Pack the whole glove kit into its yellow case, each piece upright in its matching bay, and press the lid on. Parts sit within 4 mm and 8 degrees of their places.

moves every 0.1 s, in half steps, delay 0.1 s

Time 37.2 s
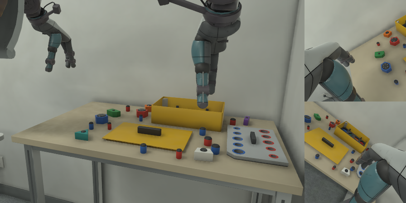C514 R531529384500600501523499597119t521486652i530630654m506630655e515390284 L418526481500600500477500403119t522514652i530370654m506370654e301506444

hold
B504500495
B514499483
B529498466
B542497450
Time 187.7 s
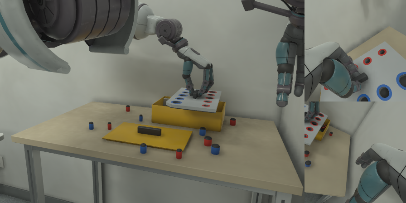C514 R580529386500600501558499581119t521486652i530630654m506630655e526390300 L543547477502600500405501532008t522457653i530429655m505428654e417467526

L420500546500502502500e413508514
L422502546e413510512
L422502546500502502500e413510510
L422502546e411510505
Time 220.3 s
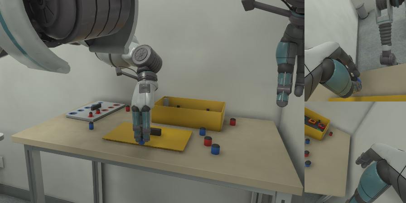C514 R580529386500600501559499581119t521486652i530630654m506630655e526390300 L494573433501600500496500600011t522457653i530425654m505427655e414493528

L442460576t500490497i499506498m501506497e395476514
L434472583500498502500t500489497i499507498e385488509
L431482587500498502500t500487496i499508497m501507497e383492503
L433488589500498502500e386492498
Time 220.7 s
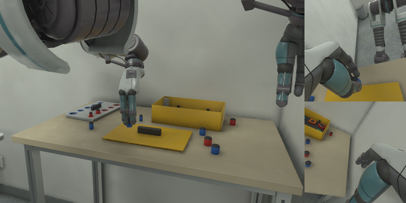C514 R580529386500600501559499581119t521486652i530630654m506630655e526390300 L484565447502600500495500600011t522457653i530426654m506427655e393488530

L431494589500498502500e388494492
L431498591e389496488
L431502591502498502500e399500482
L431504591502498502500e403500479
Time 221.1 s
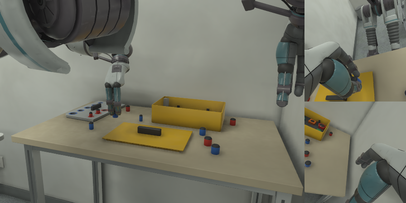C514 R580529386500600501559499581119t521486652i530630654m506630655e526390300 L468563468502600499493501600011t522457653i530426654m506427655e368487529

L431506591500498502500e412500475
L431508591500498502500e418502474
L433510591502498502500e424498474
L433512593502498502500e428502473
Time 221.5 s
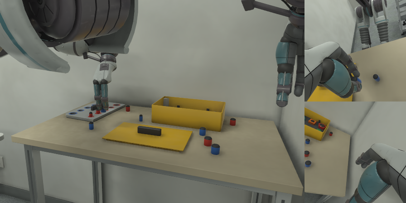C514 R580529386500600501558499581119t521486652i530630654m506630655e526390300 L455564484502600499492501600011t522457653i530426654m506427655e349488524

L431512591502498502500e440500473
L431514591502498502500e444500474
L431516591502498502500e452500476
L431516591500498502500
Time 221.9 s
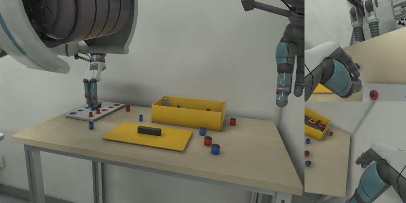C514 R580529386500600501559499581119t521486652i530630654m506630655e526390300 L439567505502600499490501599011t522457653i530426654m506427655e335488518

L431518589500498502500
L435518589502498502500
L442518580502498502500e477500486
L451514567e485494491
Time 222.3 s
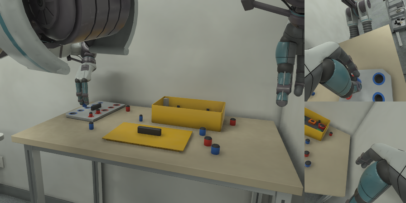C514 R580529386500600501559499581119t521486652i530630654m506630655e526390300 L424570524502600499488501599011t522457653i530426654m506427655e327489513

L464512547502498502500
L476510532
L489504519
Lt500491498i500504499m500505498
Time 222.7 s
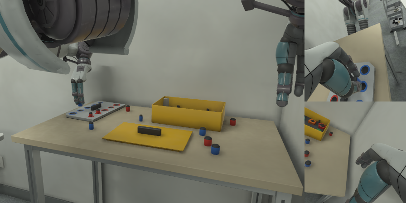C514 R580529386500600501559499581119t521486652i530630654m506630655e526390300 L417572533501600499487501599011t522457653i530426654m506427655e324489512

hold
hold
Li500505499
L500502500
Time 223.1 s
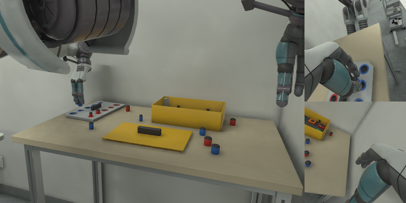C514 R580529386500600501559499581119t521486652i530630654m506630655e526390300 L417572533501600499487501599011t522457653i530425654m505427655e324489512

L500510500498500498500
L500520500498502496500
L500524500498502496500
L500524500
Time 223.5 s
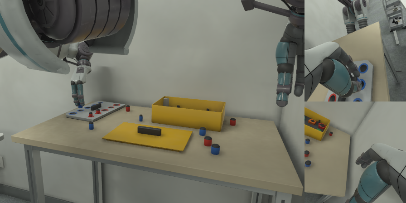C514 R580529386500600501559499581119t521486652i530630654m506630655e526390300 L417575533503600499488502599011t522457653i530426654m505427655e325490512

L500524500
L500520500
L500512500
hold
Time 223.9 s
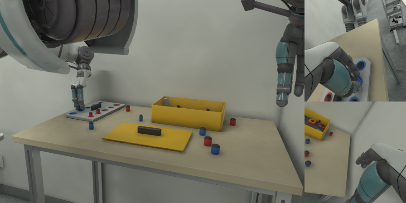C514 R580529386500600501559499581119t521486652i530630654m506630655e526390300 L418579533503600498488502599011t522457653i530426654m505427655e325491512

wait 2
Lt500496499i500502499m500503499
Lt500501500i500501500m500501500
Li500499500m500499500
Li500499500
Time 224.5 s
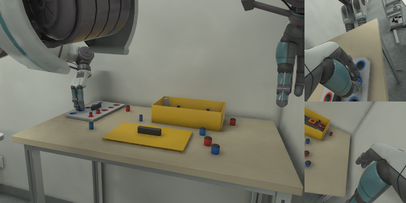C514 R580529386500600501559499581119t521486652i530630654m506630655e526390300 L417579533503600498488502599012t522458654i530425654m505427655e325491512

Lt500500499i500498500m500498500
Lt500501500
Lt500505500i500495500m500494500
Lt499508500i500492500m501491499
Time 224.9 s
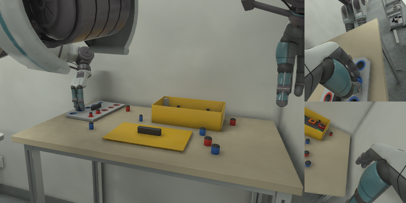C514 R580529386500600501559499581119t521486652i530630654m506630655e526390300 L417579533503600498488502599015t522460653i530423655m505425655e325491512

Lt499506500i500494500m501494499
Li499498500
hold
hold
L500494500
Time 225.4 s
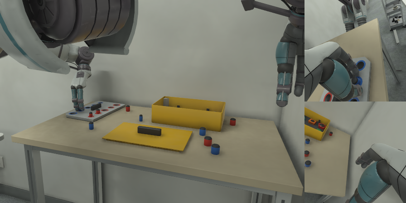C514 R580529386500600501559499581119t521486652i530630654m506630655e526390300 L417579533503600498488502599029t521467653i530417655m506417654e325491512

L500484500
L502470494500498500500
L507458486500496500500
L514458469500492500500e485482491
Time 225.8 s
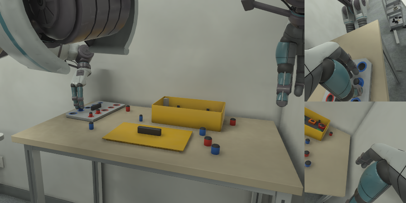C514 R580529386500600501559499581119t521486652i530630654m506630655e526390300 L417577533503600498488502599029t521467653i529417655m506417654e324491512

L524464446500488500500
L536476422500482502500
L545486405500478502500
L548494395500476502500
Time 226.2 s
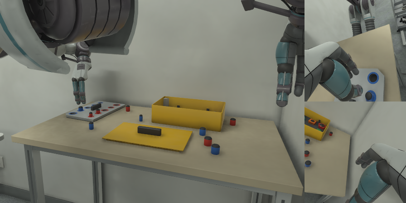C514 R580529386500600501559499581119t521486652i530630654m506630655e526390300 L422569522502600499479501598029t521467653i529417655m506417654e321488510

L548498393500474500500e490498493
L550502393500474500500
L550506395500476500500
L545510403498478500500
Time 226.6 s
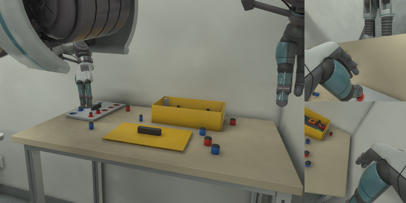C514 R580529386500600501559499581119t521486652i530630654m506630655e526390300 L433568501501600501462499592029t521467653i529417655m506417654e320488509

L538510417498480498500
L529508436498484498500e512500507
L520506453498490498500
L514504473500494498500
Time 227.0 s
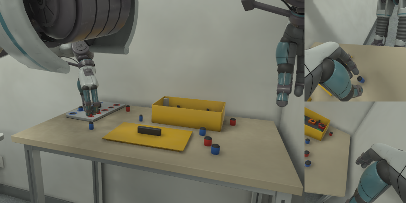C514 R580529386500600501559499581119t521486652i530630654m506630655e526390300 L440570484500600501450499587029t521467653i529417655m506417654e323489511

hold
L502502498498498500500
hold
hold
